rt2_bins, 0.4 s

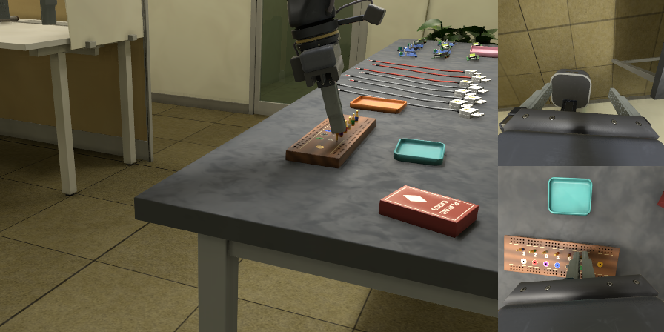R 643 -545 843, 11 -27 -96, -92 -38 0, 5. L 437 -89 986, 0 0 -100, 0 -100 0, 110. Camera -120 -908 1065, 78 53 -33, 57 -82 2

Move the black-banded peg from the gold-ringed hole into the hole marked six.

0 128 128 121 128 128 128 254 128 128 128 128 128 128 0
